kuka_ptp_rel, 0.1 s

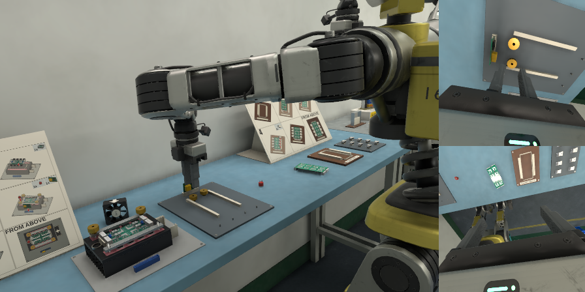R joints -6 120 33 123 -51 94 -136, 298 -286 362, 0 0 -100, 0 -100 0, 110. L joints 84 39 -102 85 87 -74 135, 494 209 67, -1 0 -100, -100 2 1, 28. Torso joints 430. Base. Camera -232 709 428, 73 -62 -28, -66 -75 -7

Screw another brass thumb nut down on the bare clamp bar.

L: PTP_REL {A1 -0.52, A2 -0.10, A3 -0.09, A4 -0.26, A5 -0.32, A6 0.44, A7 -0.02}
